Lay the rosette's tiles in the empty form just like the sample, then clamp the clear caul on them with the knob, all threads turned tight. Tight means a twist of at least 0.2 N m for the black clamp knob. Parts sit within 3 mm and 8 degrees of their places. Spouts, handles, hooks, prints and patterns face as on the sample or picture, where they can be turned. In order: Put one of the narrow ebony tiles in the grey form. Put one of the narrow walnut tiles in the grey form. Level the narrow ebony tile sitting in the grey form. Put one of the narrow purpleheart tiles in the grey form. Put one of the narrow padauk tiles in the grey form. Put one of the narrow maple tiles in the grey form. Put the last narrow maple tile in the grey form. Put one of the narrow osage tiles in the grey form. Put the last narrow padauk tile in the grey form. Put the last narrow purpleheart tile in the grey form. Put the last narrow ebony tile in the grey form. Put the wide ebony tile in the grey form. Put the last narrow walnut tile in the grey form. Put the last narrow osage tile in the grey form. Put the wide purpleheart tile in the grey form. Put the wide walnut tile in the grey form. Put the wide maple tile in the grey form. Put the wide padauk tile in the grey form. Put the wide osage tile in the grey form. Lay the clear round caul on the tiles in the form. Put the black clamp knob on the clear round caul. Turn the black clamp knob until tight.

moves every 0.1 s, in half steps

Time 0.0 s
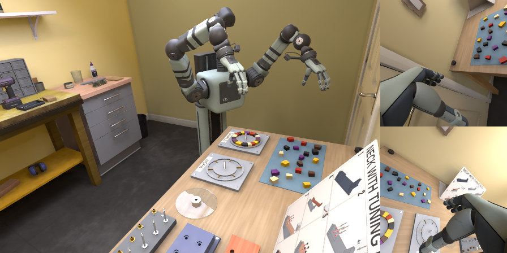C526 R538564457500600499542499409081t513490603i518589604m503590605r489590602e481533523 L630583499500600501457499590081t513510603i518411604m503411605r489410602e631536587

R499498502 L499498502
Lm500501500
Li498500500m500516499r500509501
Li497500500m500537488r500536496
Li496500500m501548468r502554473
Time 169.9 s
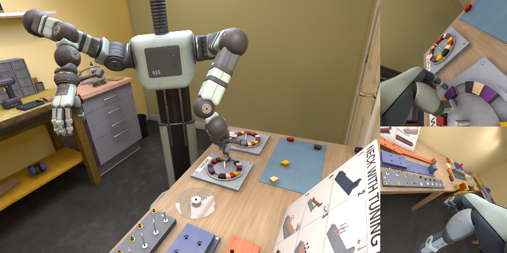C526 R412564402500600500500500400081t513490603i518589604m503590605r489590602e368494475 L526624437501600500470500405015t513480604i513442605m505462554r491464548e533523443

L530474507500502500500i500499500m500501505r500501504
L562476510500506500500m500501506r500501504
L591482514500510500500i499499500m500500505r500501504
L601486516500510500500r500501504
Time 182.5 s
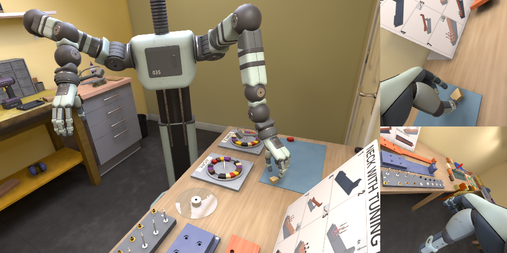C526 R412564402500600500500500400081t513490603i518589604m503590605r489590602e368494475 L561622406500600500452500588017t513481604i513440605m505464562r492466555e545507450

hold
hold
hold
L501506503
L499514502500502500500
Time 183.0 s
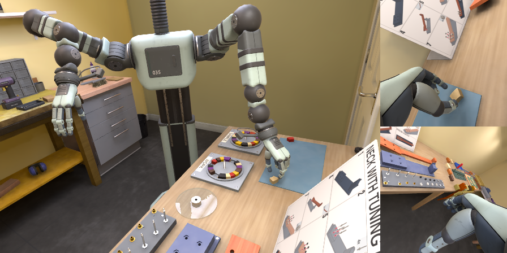C526 R412564402500600499500499400081t513490603i518589604m503590605r489590602e368494475 L560623406500600500453500588017t513481604i513440605m505464562r492466555e544508450

L499520502
L499522502
L501518503
L501510503
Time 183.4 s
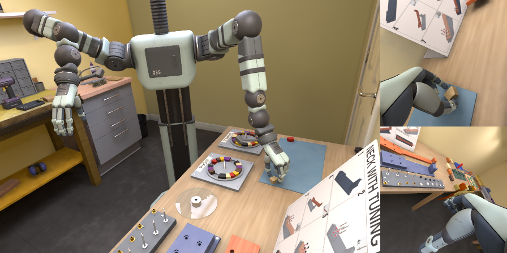C526 R412564402500600500500500400081t513490603i518589604m503590605r489590602e368494475 L560627406500600500453500588017t513481604i513440605m505464562r492466555e545512449

hold
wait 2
Lt500498500i500502500
Lt500497500i500504500
hold
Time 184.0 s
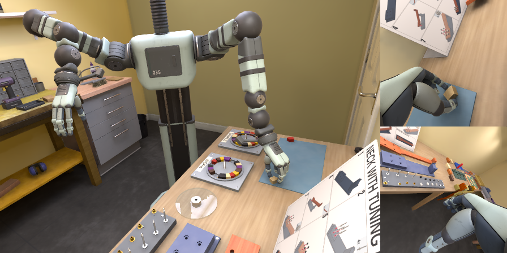C526 R412564402500600500500500400081t513490603i518589604m503590605r489590602e368494475 L560628406500600500453500588014t513479604i513442605m505464562r492466555e545512448

Lt500497500i500504500
Lt500497500i500504500
Li500504500
Lt500497500i500504500
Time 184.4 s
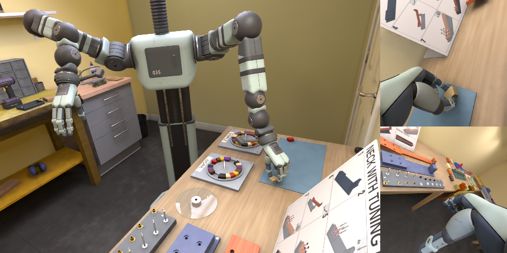C526 R412564402500600500500500400081t513490603i518589604m503590605r489590602e368494475 L560628406500600500453500588009t513477604i513446605m505464562r492466555e545512448

Lt499497500i500504500
Lt499499500
Lt500496499i501505498
Lt501491498i501510497m500500498r500500498
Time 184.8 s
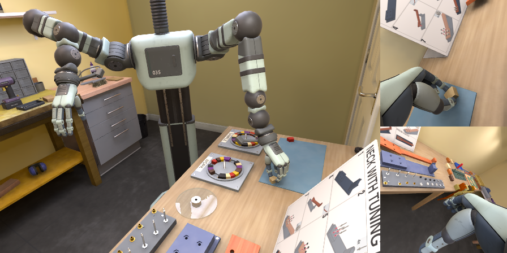C526 R412564402500600500500500400081t513490603i518589604m503590605r489590602e368494475 L560627406500600500453500588007t512476604i513448605m505464562r492466555e545512448

Lt502486496i502513495m500500497
L499490502i502512496r500500497
L499474502t502486496i502513496m500500497
L488456508500518500500m500500497r500500498
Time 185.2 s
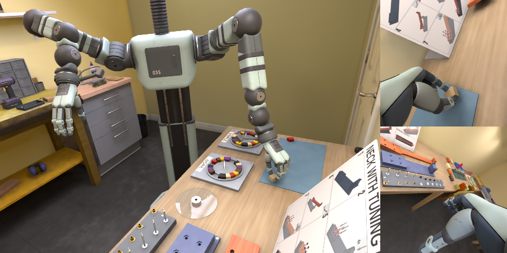C526 R412564402500600500500500400081t513490603i518589604m503590605r489590602e368494475 L560624406500600500454500589006t513475604i513449605m505464559r492466552e545510449

L470444519500550500500r500500498
L456442526500574500500m500500497r500500498
L450450531499586502500
L446460531499590502500m500500497r500499498
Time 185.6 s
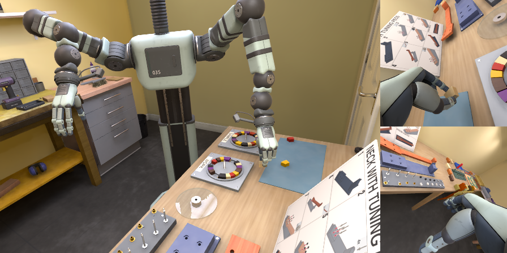C526 R412564402500600499500499400081t513490603i518589604m503590605r489590602e368494475 L551613411500600500507500600006t513475604i513449605m505464555r492466550e548500455

L444468531499592502500
L442472530500592500500
L441476532500592500500m500499499r500499498
L441482534500590500500
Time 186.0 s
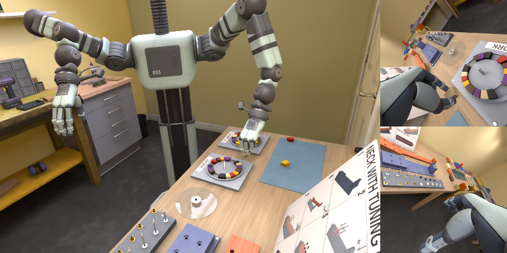C526 R412564402500600500500500400081t513490603i518589604m503590605r489590602e368494475 L538608417500600501567499574006t513475604i513449605m505463553r491465548e550497457

L440488535499590502500
L438492535500590500500
L438498535500590500500
L438506535500590500500
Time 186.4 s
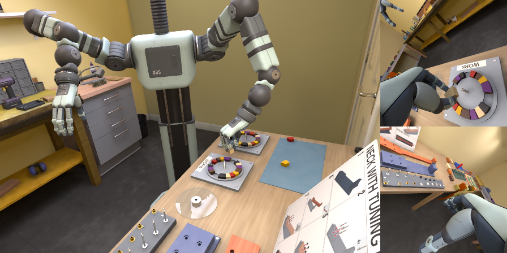C526 R412564402500600499500500400081t513490603i518589604m503590605r489590602e368494475 L525607424500600500599500517007t513475604i513449605m505463553r491465547e543499454

L438516535500590500500
L436532534500588500500
L438550535500584500500
L451556529502564501500
